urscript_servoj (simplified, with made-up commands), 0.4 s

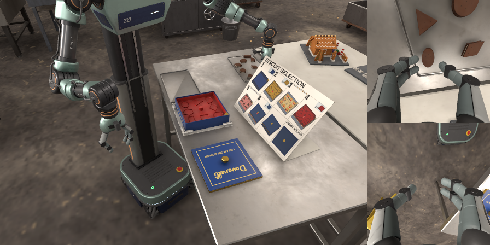R joints -1 27 113 29 -110 -79, 402 -339 154, 0 0 -100, 0 100 0, 50, tips 0 -34 145, 12 33 146, -12 33 146. L joints -4 57 54 65 -68 -73, 320 681 52, 0 0 -100, -75 66 0, 40, tips 0 29 146, 12 -28 147, -12 -27 146. Torso joints 905. Base. Camera 1084 -559 822, -60 47 -65, 64 77 -4
right: servoj([-0.0108, 0.4681, 1.9658, 0.4982, -1.9118, -1.3853])
right: rq_move(155)
right: set_thumb([0.000, -0.034, 0.145])
right: set_index([0.012, 0.033, 0.146])
right: set_middle([-0.012, 0.033, 0.146])
left: servoj([-0.0723, 0.9939, 0.9501, 1.1271, -1.1817, -1.2738])
left: rq_move(175)
left: set_thumb([0.000, 0.029, 0.146])
left: set_index([0.012, -0.028, 0.147])
left: set_middle([-0.012, -0.027, 0.146])
set_torso([0.905])
set_base([0.000, 0.000, 0.0000])

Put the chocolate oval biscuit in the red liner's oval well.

left: servoj([-0.0658, 0.9836, 0.9412, 1.1172, -1.1778, -1.2786])
left: set_index([0.012, -0.028, 0.146])
left: set_middle([-0.012, -0.028, 0.146])
set_base([0.000, 0.000, 0.0004])
